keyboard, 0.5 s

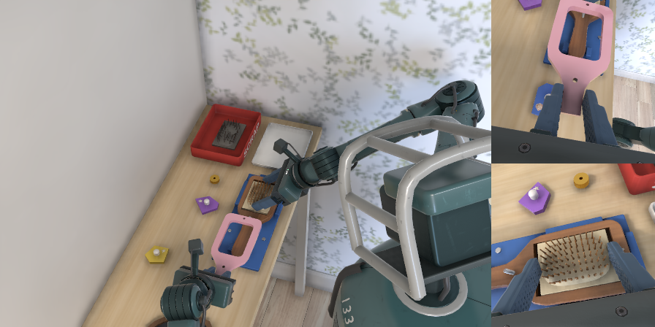R -4 1130 956, -67 70 22, 32 1 95, 77. L -100 1085 698, 23 67 70, 95 1 -32, 23. Base. Camera 1170, -3 73 68, 100 4 0

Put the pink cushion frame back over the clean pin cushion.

R> f1 z15 L> x23
